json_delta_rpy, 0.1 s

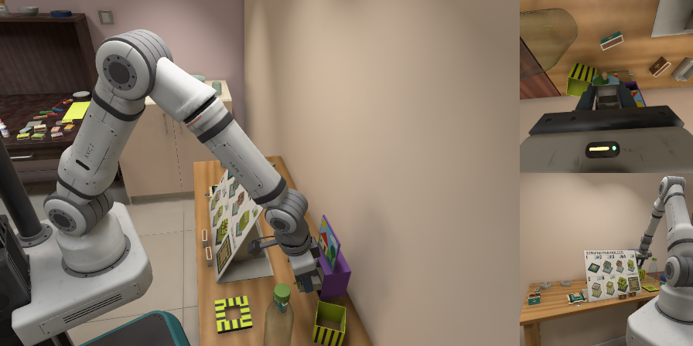R 458 -367 119, 26 -10 -96, 37 93 0, 41. Base. Camera 90 -715 734, 46 70 -55, 84 -54 3

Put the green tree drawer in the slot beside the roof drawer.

{"arm": {"position": {"x": 2.9, "y": -0.9, "z": 0.0}, "grip": 0.36}}
